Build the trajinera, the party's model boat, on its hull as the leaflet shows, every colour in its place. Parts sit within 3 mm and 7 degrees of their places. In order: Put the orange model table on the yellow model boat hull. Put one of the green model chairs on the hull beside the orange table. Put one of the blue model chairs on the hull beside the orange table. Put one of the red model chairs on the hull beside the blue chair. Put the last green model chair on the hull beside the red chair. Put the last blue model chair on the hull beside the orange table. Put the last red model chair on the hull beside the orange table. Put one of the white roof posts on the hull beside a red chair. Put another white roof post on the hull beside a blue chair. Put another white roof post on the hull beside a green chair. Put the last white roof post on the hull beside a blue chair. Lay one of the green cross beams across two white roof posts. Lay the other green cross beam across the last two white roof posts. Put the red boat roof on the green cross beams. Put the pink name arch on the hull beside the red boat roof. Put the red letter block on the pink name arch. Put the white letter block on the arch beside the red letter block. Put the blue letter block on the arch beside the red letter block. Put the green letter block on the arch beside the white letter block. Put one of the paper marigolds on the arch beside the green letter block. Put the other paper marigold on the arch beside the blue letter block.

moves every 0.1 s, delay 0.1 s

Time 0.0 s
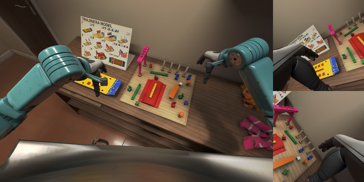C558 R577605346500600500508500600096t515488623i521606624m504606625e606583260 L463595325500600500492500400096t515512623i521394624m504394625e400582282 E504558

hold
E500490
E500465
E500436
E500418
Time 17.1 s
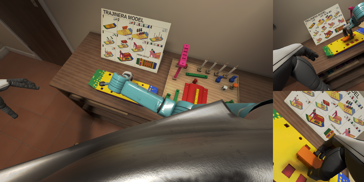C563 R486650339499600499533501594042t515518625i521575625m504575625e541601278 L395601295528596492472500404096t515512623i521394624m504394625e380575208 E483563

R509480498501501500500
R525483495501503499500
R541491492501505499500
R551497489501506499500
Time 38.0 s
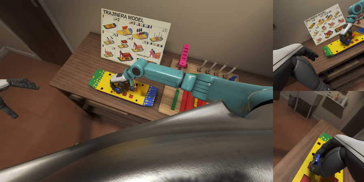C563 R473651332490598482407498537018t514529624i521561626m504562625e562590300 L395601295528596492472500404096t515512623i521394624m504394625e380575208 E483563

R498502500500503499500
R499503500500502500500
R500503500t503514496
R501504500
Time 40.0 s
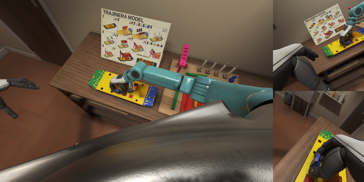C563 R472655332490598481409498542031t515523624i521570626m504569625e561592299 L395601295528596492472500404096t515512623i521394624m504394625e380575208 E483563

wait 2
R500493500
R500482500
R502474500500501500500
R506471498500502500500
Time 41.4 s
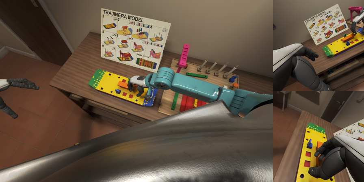C563 R499642323483598487431497572032t515523624i521571626m504570625e592591283 L395601295529595492472500404096t515512623i521394624m504394625e380575208 E483563

R545501493500519500500
R545501496500519500500
R544501498500519500500
R543501500500520500500
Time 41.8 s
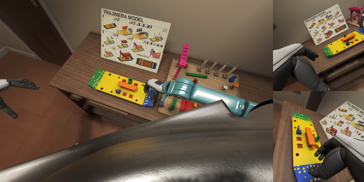C563 R519642319480598493454497589032t515523624i521571626m504570625e605587269 L395601295529596492472500404096t515512623i521394624m504394625e380575208 E483563

R542501502500520500500
R542501504500519499500
R541501507501519499500
R541501509501519499500e509490482
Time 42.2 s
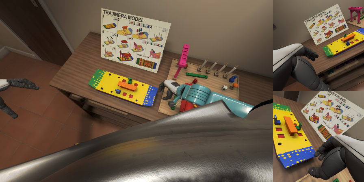C563 R537642320478598499480497598032t515523624i521571626m504570625e612581258 L395601295529596492472500404096t515512623i521394624m504394625e380575208 E483563

R540501511500519500500e507492486
R540501513500519500500e504495488
R539501515500520499500e501499489
R538501517501520499500e498501492
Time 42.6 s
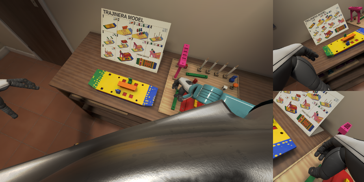C563 R554642325479598505508497600032t515523624i521571626m504570625e615577251 L395601295528596492472500404096t515512623i521394624m504394625e380575208 E483563

R537501519501519499500
R536501521500519500500
R536501524500520500500
R535501526500520499500
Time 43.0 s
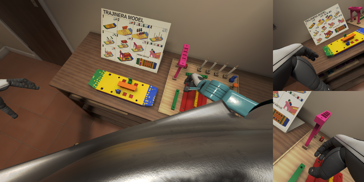C563 R570643333481598511536496593032t515523624i521571626m504570625e615578249 L395601295528596492472500404096t515512623i521394624m504394625e380575209 E483563

R534500527501519499500e492510512
R534500529501519499500e492509516
R530505526500517499500
R523511520500513500500
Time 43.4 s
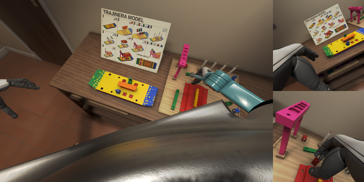C563 R585643344486598516561495579032t515523624i521571626m504570625e611582253 L395601295528596492472500404096t515512623i521394624m504394625e380575208 E483563

R514512512500508499500
R506506505
hold
R500500500
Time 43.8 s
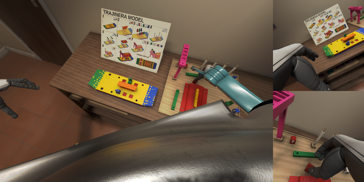C563 R592647350489598518571495571032t515523624i521571626m504570625e608586257 L395601295528596492472500404096t515512623i521394624m504394625e380575208 E483563

hold
Rt500504500i500495500m500497500
Rt500503500i500497499m500499500
R500502501t501508499i500494499m500498500
R500507501t500503500i500497500m500497500
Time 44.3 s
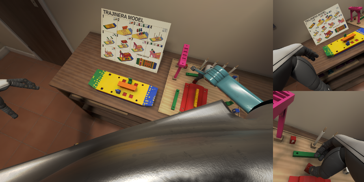C563 R592647350489598518570495571027t515526624i521567625m504568625e608586257 L395601295528596492472500404096t515512623i521394624m504394625e380575208 E483563

R500512500t500504499i500496499m500498499
R500514500t499500500i500499500m500498500
R500513500t500502500i500498500
R500508500t500506499i500496500m500498500
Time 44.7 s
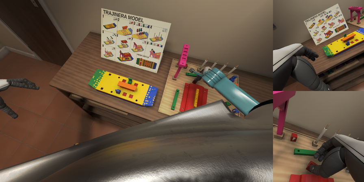C563 R592652350489598518570495571020t515530624i521564625m504566625e606588258 L395601295528596492472500404096t515512623i521394624m504394625e380575208 E483563

Rt501500500i499500500m500499500
Rt500498500i500502500
Rt500496501
hold
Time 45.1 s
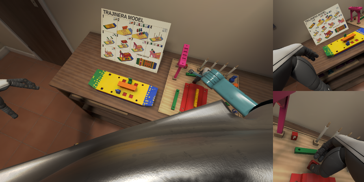C563 R592653350489598518570495571019t515530624i521563625m504565625e605588258 L395601295528596492472500404096t515512623i521394624m504394625e380575208 E483563

Rt500503500i500496500m500495500
Rt500505500
Ri500496500m500495500
Rt500504500i500495500m500495500
Rt500504500m500495500
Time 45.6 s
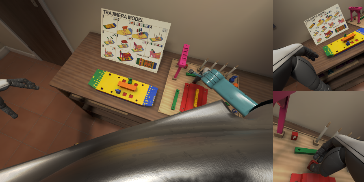C563 R592653350489598518570495571012t515533624i521560625m504560625e605588258 L395601295528596492472500404096t515512623i521394624m504394625e380575208 E483563

Rt500504500i500495500m500495500
Rt500504500i500495500m500495500
Rt500502500i500495500m500495500
Rt500502499i500498499m500499499
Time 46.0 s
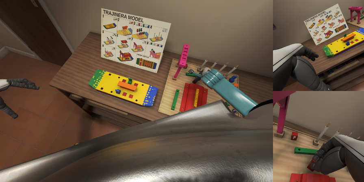C563 R592653350489598518570495571004t516536625i521556626m504555626e605588258 L395601295528596492472500404096t515512623i521394624m504394625e380575208 E483563

Rt500508497i500496498m501499499
Rt501514495i499494497m501498498
Ri499493497
R498492499t501513496m500495498
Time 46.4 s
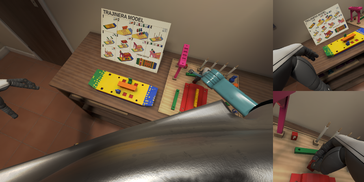C563 R592653350489598518570495571002t515537624i521554625m504554625e605588257 L395601295528596492472500404096t515512623i521394624m504394625e380575208 E483563

R495477497t501512496i500492497
R486469491500499500500e510491495
R471473483500497500500e506496492
R458483477500495500500e497504490
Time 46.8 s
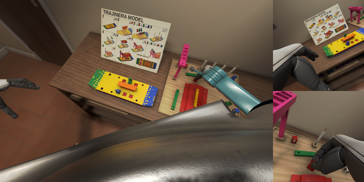C563 R589645349489598518570495571001t516538624i521554625m504554625e607586256 L395601295528596492472500404096t515512623i521394624m504394625e380575208 E483563

R452491475500494501500e490510490
R451495476500494501500e485512492
R450496477500494500500e481515494
R448496480500494500500e478516497
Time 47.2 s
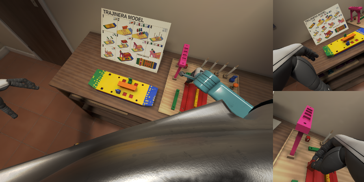C563 R570640339487598517564495576001t516538624i521554625m504554625e604589252 L395601295528596492472500404096t515512623i521394624m504394625e380575208 E483563

R447496482500494500500e475517500
R447496483500494500500e472517502
R447496485499494500500e469518503
R446496488499494501500e466517505
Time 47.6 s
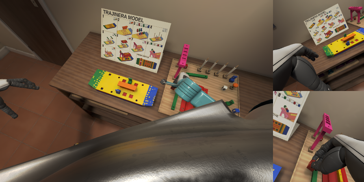C563 R548638331486598516558494581001t516538624i521554625m504554625e594596252 L395601295528596492472500404096t515512623i521394624m504394625e380575208 E483563

R445496490500494501500e464516507
R445496491500494500500e462514508
R445496493500494500500e460512509
R445496496500494501500e459509511
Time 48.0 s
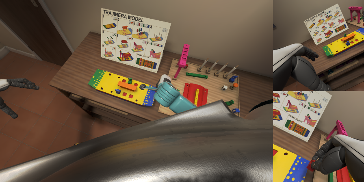C563 R525636326485598515551495586001t516538624i521554625m504554625e578603255 L395601295528596492472500404096t515512623i521394624m504394625e380575208 E483563

R445496498500494501500e458507512
R445496500500494500500e457504513
R445496501500494500500e457501514
R448503502500494500500e461498512
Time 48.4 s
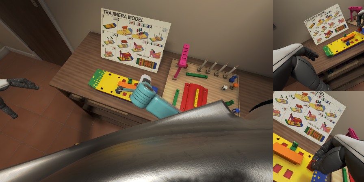C563 R502635326483598514543495590001t516538624i521554625m504554625e560606260 L395601295528596492472500404096t515512623i521394624m504394625e380575208 E483563

R454514503500495501500e467497509
R467523503500497501500e478497506
R484527501
R496522500
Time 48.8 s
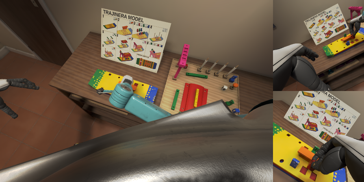C563 R483639327483598512537495593001t516538624i521554625m504554625e546605264 L395601295528596492472500404096t515512623i521394624m504394625e380575208 E483563

R501512500
R501503500
hold
hold
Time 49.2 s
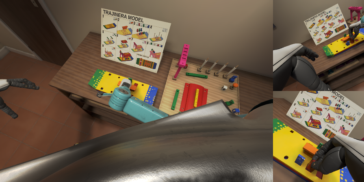C563 R481645327482598513537495593001t516538624i521554625m504554625e546605264 L395601295528596492472500404096t515512623i521394624m504394625e380575208 E483563

R500501500500498498500
R499501500501497497500
R499502500501497498500
R499503500501498499500
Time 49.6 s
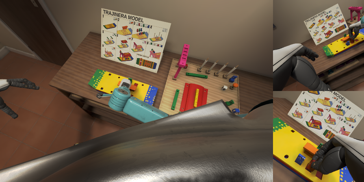C563 R481646327484598513534493594001t516538624i521554625m504554625e546605264 L395601295528596492472500404096t515512623i521394624m504394625e380575208 E483563

R499503500
R499503500
R500504500
R500505500t502512496m500495497
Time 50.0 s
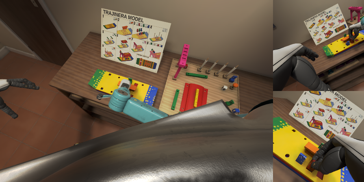C563 R481647327485598513533492594001t516538624i521554625m504554625e546605264 L395601295528596492472500404096t515512623i521394624m504394625e380575208 E483563

R500505500
R500505500
hold
hold
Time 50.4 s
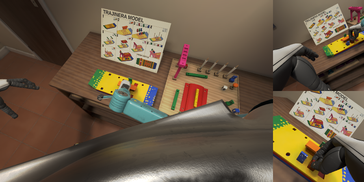C563 R481649327485598513533492594001t516538624i521554625m504554625e546605264 L395601295528596492472500404096t515512623i521394624m504394625e380575208 E483563

hold
hold
Rt501509497i499494498m501497498
Rt500503499i500498499m500499499
R500500500t500499500i500501500m500501500
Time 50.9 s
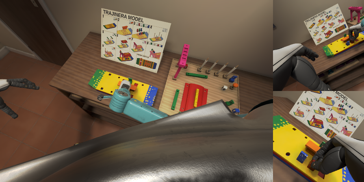C563 R481649327485598513533492594002t516538624i521555625m504554625e546605264 L395601295528596492472500404096t515512623i521394624m504394625e380575208 E483563

Rt500499500i500501500
Rt500498500i500502500m500502500
Rt500498500i500502500m500502500
Rt500494500i500506500m500507500
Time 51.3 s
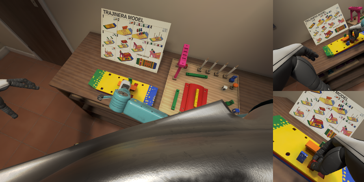C563 R481649327485598513533492594006t516536624i521557625m504556625e546605264 L395601295528596492472500404096t515512623i521394624m504394625e380575208 E483563

Rt500495500i500506500
Rt500497500m500505500
hold
hold
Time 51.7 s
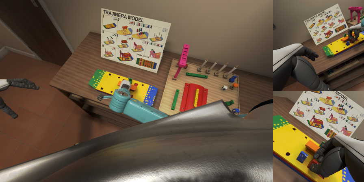C563 R481649327485598513533492594017t516531624i521563625m504562625e546605264 L395601295528596492472500404096t515512623i521394624m504394625e380575208 E483563

R500499500
R500497500t499500500
R501486500
R503475500
R513466502499503499500
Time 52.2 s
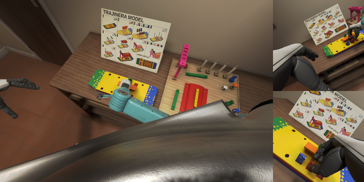C563 R481645327485598513533492594017t515531624i521563625m504563625e546605264 L395601295528596492472500404096t515512623i521394624m504394625e380575208 E483563

R526463503499506499500e509501503
R540470505499509499500e518502502
R549480505499511498500e523502499
R553485505499512498500e524501496
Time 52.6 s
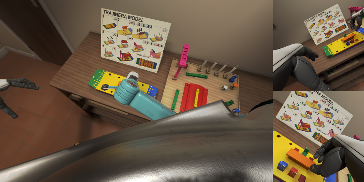C563 R494632328487598513542493591017t515531624i521563625m504563625e550606264 L395601295529596492472500404096t515512623i521394624m504394625e380575208 E483563

R554486505499512498500e525500496
R554488504499512498500e525499496
R554489504499512498500e524499496
R554489503499513498500e524498496
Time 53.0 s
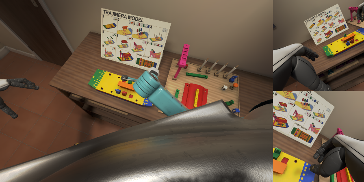C563 R517626330491599513556494582017t515531624i521563625m504563625e561606263 L395601295528596492472500404096t515512623i521394624m504394625e380575208 E483563

R554490502499513498500e518498489
R554490501499512498500e513499484
R555491500498512498500e508500482
R555492499498512498500e507499483
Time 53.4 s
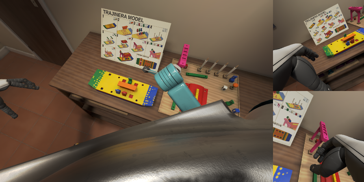C563 R540622330496599513570494571017t515531624i521563625m504563625e569605258 L395601295529596492472500404096t515512623i521394624m504394625e380575208 E483563

R555494498498513498500e512497487
R555495497499513498500e510498488
R555495496499512498500e505499487
R555496494498512498500e508498489
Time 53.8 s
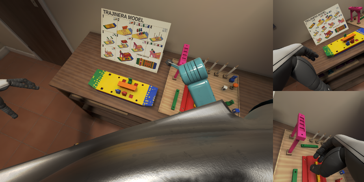C563 R563619329499599511582494557017t515531624i521563625m504563625e573604252 L395601295529596492472500404096t515512623i521394624m504394625e380575208 E483563

R554497493498512499500e514495492
R555498493498513499500e516494493
R555499492498513499500e515494494
R555500491498512499500e515494493
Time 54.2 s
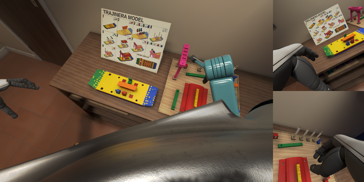C563 R587618326502600507591495542017t515531624i521563625m504563625e578603248 L395601295528596492472500404096t515512623i521394624m504394625e380575208 E483563

R554501489498512499500e514495493
R554502488498512498500e513495494
R554504487498512499500e512495494
R552510487498512499500e510495494
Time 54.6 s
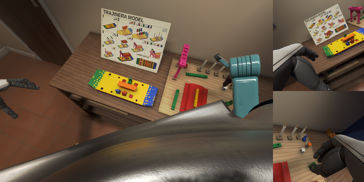C563 R610619321504600504597495526017t515531624i521563625m504563625e584601245 L395601295529596492472500404096t515512623i521394624m504394625e380575208 E483563

R548517488499511499500e508496494
R541527489499509499500e504497493
R533535491499507499500
R522541494499505499500
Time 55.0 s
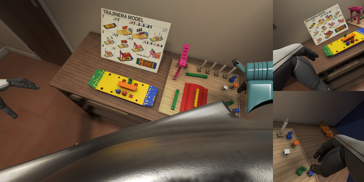C563 R629627315504600501599496511017t515531624i521563625m504563625e587599242 L395601295528596492472500404096t515512623i521394624m504394625e380575208 E483563

R514544496500503499500
R506539498
R502531499500501500500
R500517500
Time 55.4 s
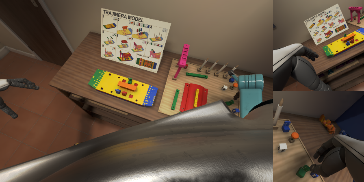C563 R634644313505600500600495507017t515531624i521563625m504563625e585600241 L395601295528596492472500404096t515512623i521394624m504394625e380575208 E483563

hold
hold
R500500500
hold
R500503501t500498500i500502500m500502500
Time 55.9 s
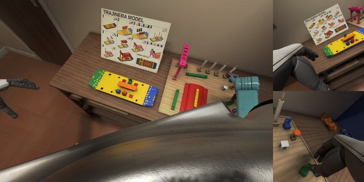C563 R634647314505600500600495507017t515531624i521563625m504563625e584600242 L395601295528596492472500404096t515512623i521394624m504394625e380575208 E483563

R500509501
R499514501e500500501
R499515500
R500511500
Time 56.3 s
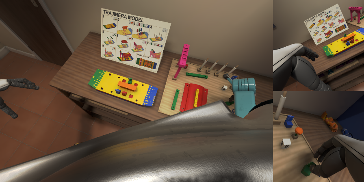C563 R634651314505600500600495507021t515529624i521565625m504564625e583601242 L395601295528596492472500404096t515512623i521394624m504394625e380575208 E483563

R500506500
hold
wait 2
Rt500505500i500495500m500496500
hold
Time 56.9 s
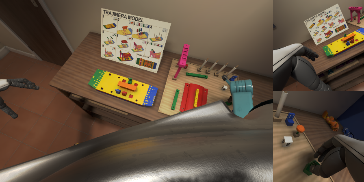C563 R634653314505600500600495507021t515529624i521565625m504564625e583601242 L395601295528596492472500404096t515512623i521394624m504394625e380575208 E483563

Ri500495500m500495500
Rt500504500i500495500m500495500
Rt500504500i500495500m500495500
Rt500504500i500495500m500495500
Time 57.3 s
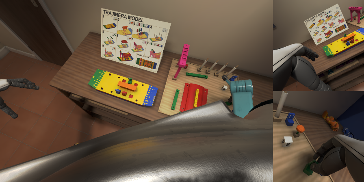C563 R634653314505600500600495507010t515534624i521559626m504559625e583601242 L395601295528596492472500404096t515512623i521394624m504394625e380575208 E483563

Rt500504500i500494500m500495500
Rt500499500i500494500m500495500
Rt500503499i499498499m501500500
Rt501509497i499496497m501499499
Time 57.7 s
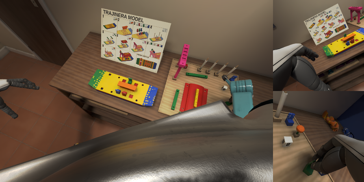C563 R634653314505600500600495507003t515536625i522554626m504554626e583601242 L395601295528596492472500404096t515512623i521394624m504394625e380575208 E483563

Rt502515495i499493496m501499498
Rm500497498
R498491501500499500500t502514496i499491497m500495498
R495476502500497500500t502512496i499491496
